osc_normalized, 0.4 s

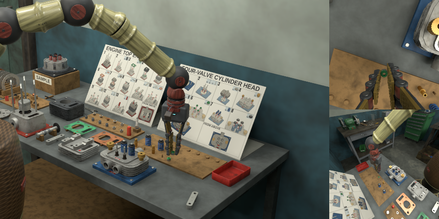R 724 134 77, -1 0 -100, -95 32 1, 13. Base. Camera 596 -1530 929, 5 92 -38, 100 -4 3

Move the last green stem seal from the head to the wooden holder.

[0.105, 0.023, -0.220, 0.000, 0.000, 0.000, 1.00, 0.000, 0.000, 0.000]
